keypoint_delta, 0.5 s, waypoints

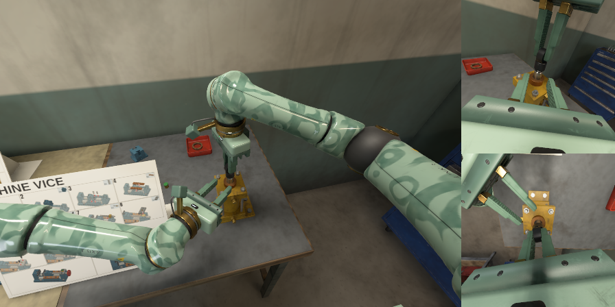R -2 391 363, 0 100 0, -47 0 88, 14. L -27 434 323, 53 18 83, 84 1 -54, 36. Base. Head -13 44. Camera 621, 0 69 72, 100 0 0

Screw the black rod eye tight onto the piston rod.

R499502499478501513527500490 L516503525500502501500502501 B500500500
